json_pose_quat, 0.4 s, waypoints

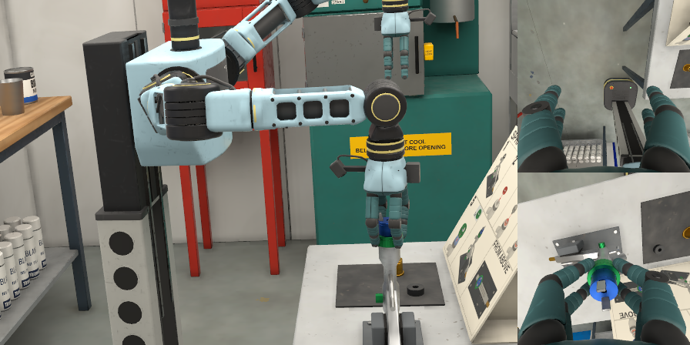R 493 -471 190, 0 1 -100, 13 99 1, 23, tips 19 -19 130, 19 20 131, -19 20 130, -19 -20 130. L 495 223 344, 0 0 -100, 0 -100 0, 112, tips 19 66 131, 19 -66 131, -19 -66 131, -19 66 131. Base. Camera 552 -1808 693, -19 94 -28, 98 17 -7
{"right": {"position": [0.493, -0.471, 0.190], "rotation": [0.001, 0.066, 0.998, 0.003], "gripper": 0.023, "thumb": [0.019, -0.019, 0.130], "index": [0.019, 0.020, 0.131], "middle": [-0.019, 0.020, 0.130], "ring": [-0.019, -0.020, 0.130]}, "left": {"position": [0.495, 0.223, 0.344], "rotation": [0.000, 1.000, 0.000, -0.001], "gripper": 0.112, "thumb": [0.019, 0.066, 0.131], "index": [0.019, -0.066, 0.131], "middle": [-0.019, -0.066, 0.131], "ring": [-0.019, 0.066, 0.131]}, "base": [0.000, 0.000, 0.000]}

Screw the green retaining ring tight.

{"right": {"position": [0.494, -0.472, 0.191], "rotation": [0.001, 0.268, 0.963, 0.004], "gripper": 0.008, "thumb": [0.018, -0.001, 0.122], "index": [0.019, -0.011, 0.115], "middle": [-0.019, -0.010, 0.115], "ring": [-0.019, 0.010, 0.115]}, "left": {"position": [0.496, 0.223, 0.344]}}
